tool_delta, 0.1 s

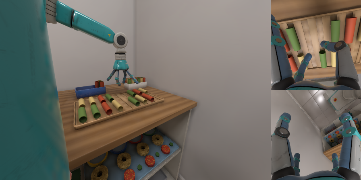R 401 -129 6, 0 100 0, -64 0 77, 126, tips 0 -73 123, 72 0 123, 0 72 123, -72 0 123. L -80 115 513, -1 100 6, 36 -5 93, 33, tips 0 23 123, 94 0 110, 0 -23 123, -96 0 109. Base. Head 50 17. Camera 218, 0 30 96, 100 0 0

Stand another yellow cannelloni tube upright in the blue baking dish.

R500500499500500500500t500500500i500500500m500500500 L442490508500504528499t500500500i502500499m500500500r500500500 B500500500 E499500
